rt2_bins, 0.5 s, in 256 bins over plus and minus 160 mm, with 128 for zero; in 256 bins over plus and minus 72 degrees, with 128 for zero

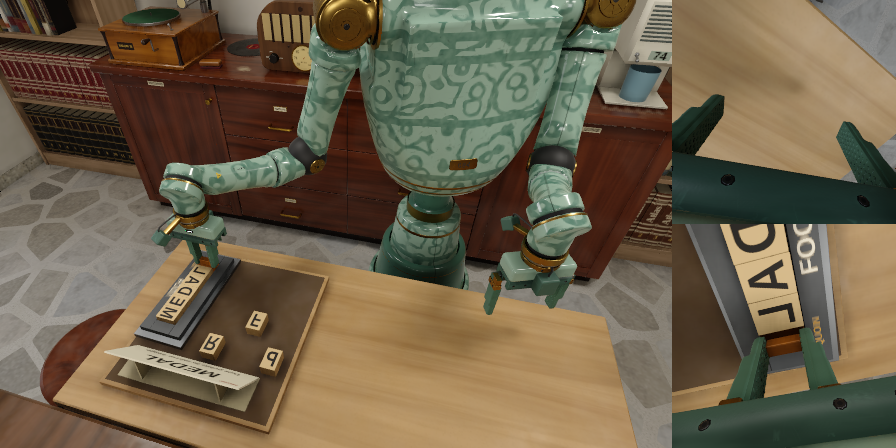R 170 -572 55, 0 -1 -100, -40 -92 1, 31. L 408 46 102, 0 0 -100, 0 100 0, 110. Camera 853 -335 725, -75 7 -66, 11 99 -2

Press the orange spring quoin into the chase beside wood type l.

0 128 128 123 128 128 128 207 128 128 128 128 128 128 0
